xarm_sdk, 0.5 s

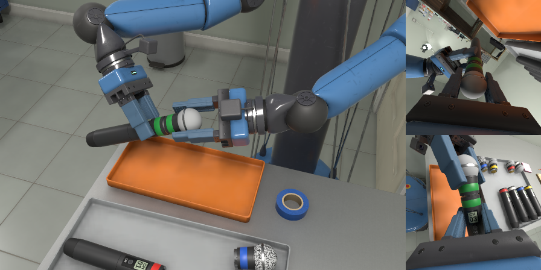R 369 -350 128, 48 56 -68, 87 -19 46, 35. L 370 -292 158, 12 -98 -15, 89 17 -42, 47. Camera 882 -159 645, -70 -12 -70, -17 98 0
right.set_servo_cartesian([368.7, -349.7, 128.2, 145.9, -35.1, 98.7])
right.set_gripper_position(318)
left.set_servo_cartesian([369.9, -291.5, 158.0, -110.0, 63.5, 168.9])
left.set_gripper_position(428)

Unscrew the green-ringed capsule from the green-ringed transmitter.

right.set_servo_cartesian([368.2, -349.4, 128.5, 145.8, -34.8, 99.1])
right.set_gripper_position(230)
left.set_servo_cartesian([372.0, -290.2, 156.3, -107.4, 26.0, 186.6])
left.set_gripper_position(342)
